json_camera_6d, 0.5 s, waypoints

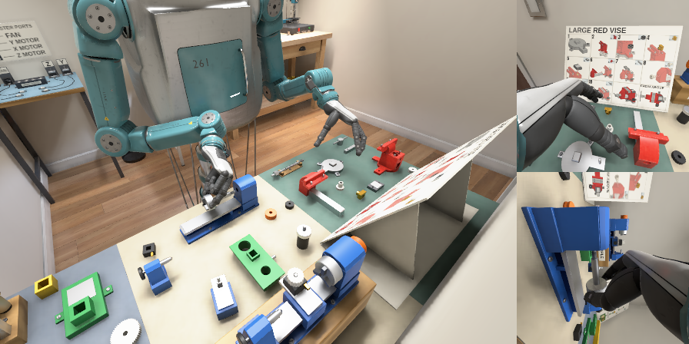R -127 73 615, -38 92 -10, 67 20 -71, 19, tips 26 23 124, 14 69 125, 6 45 63. L 230 -73 702, -24 97 0, -92 -22 33, 96, tips 15 12 123, 21 -106 124, 4 -106 125. Base. Camera 503, -3 -80 -61
{"right": {"position": [-0.127, 0.073, 0.615], "rotation": [0.631, 0.340, 0.697, 0.675, 0.204, -0.710], "gripper": 0.019, "thumb": [0.026, 0.023, 0.124], "index": [0.014, 0.069, 0.125], "middle": [0.006, 0.045, 0.063]}, "left": {"position": [0.230, -0.073, 0.702], "rotation": [-0.323, -0.079, -0.943, -0.917, -0.221, 0.332], "gripper": 0.096, "thumb": [0.015, 0.012, 0.123], "index": [0.021, -0.106, 0.124], "middle": [0.004, -0.106, 0.125]}, "base": [0.000, 0.000, 0.000]}

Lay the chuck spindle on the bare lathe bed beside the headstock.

{"right": {"position": [-0.122, 0.070, 0.616], "rotation": [0.616, 0.321, 0.719, 0.704, 0.184, -0.686], "gripper": 0.005, "thumb": [0.020, 0.056, 0.113], "index": [0.019, 0.040, 0.114], "middle": [0.006, 0.045, 0.063]}, "left": {"position": [0.230, -0.073, 0.702], "rotation": [-0.323, -0.079, -0.943, -0.917, -0.221, 0.332], "gripper": 0.096, "thumb": [0.015, 0.012, 0.123], "index": [0.021, -0.106, 0.124], "middle": [0.004, -0.106, 0.125]}, "base": [-0.001, 0.000, 0.000]}
